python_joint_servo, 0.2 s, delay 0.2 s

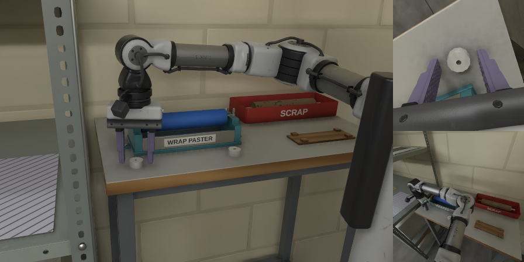R joints -17 96 -86 93 -83 93 -71, 478 487 21, -1 1 -100, -3 100 1, 50. Torso joints 553. Camera -228 385 350, 94 -4 -35, -3 -100 3
arm.servo_j([-0.290, 1.680, -1.495, 1.627, -1.450, 1.625, -1.247])
arm.gripper.move(0.050)
torso.move(0.553)

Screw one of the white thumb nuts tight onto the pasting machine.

arm.gripper.move(0.006)
